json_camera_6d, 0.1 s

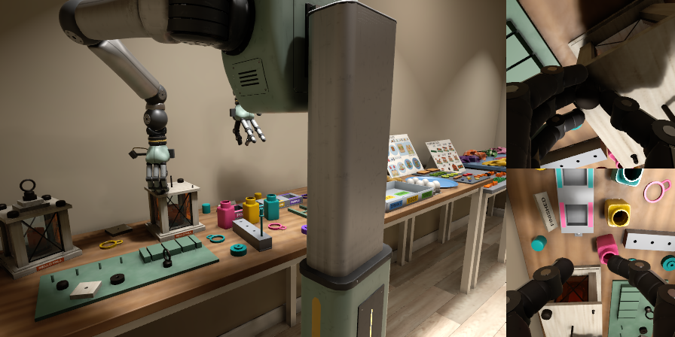R -39 -111 1161, 3 98 18, 61 12 -78, 29, tips 0 -24 145, 23 102 129, 0 23 146, -23 101 131. L -321 63 990, 2 98 18, -2 -18 98, 19, tips 0 17 145, 23 -12 145, 0 -20 147, -23 -11 145. Base. Camera 426, -2 -98 -18
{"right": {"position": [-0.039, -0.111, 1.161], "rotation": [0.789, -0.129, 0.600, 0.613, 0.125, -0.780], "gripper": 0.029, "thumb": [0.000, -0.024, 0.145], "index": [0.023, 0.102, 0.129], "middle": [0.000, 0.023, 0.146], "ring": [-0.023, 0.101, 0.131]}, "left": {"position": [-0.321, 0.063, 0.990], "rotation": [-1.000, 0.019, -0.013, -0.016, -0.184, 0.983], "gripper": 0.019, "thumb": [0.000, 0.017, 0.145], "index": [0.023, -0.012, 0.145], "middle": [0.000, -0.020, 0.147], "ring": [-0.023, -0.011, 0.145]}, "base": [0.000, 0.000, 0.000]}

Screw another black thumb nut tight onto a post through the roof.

{"right": {"position": [-0.039, -0.111, 1.161], "rotation": [0.789, -0.128, 0.600, 0.613, 0.125, -0.780], "gripper": 0.030, "thumb": [0.000, -0.025, 0.145], "index": [0.023, 0.102, 0.130], "middle": [0.000, 0.022, 0.146], "ring": [-0.023, 0.104, 0.128]}, "left": {"position": [-0.318, 0.064, 0.990], "rotation": [-0.886, -0.070, 0.458, 0.463, -0.173, 0.870], "gripper": 0.004, "thumb": [0.000, 0.009, 0.142], "index": [0.023, -0.012, 0.145], "middle": [0.000, -0.011, 0.144], "ring": [-0.023, -0.011, 0.145]}, "base": [0.000, 0.000, 0.000]}
